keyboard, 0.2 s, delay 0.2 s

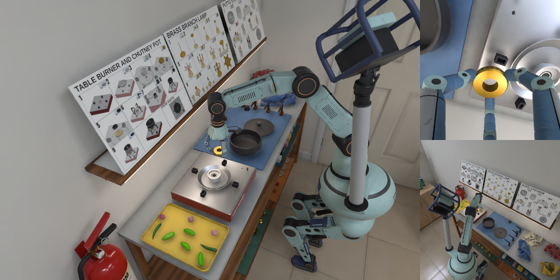R -10 831 959, 1 100 1, -62 1 -78, 50, tips 0 -33 146, 28 18 146, -30 17 146. Base. Camera 1791, -4 62 78, 100 7 0

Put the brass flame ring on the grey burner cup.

> a11 f3 s40 x15
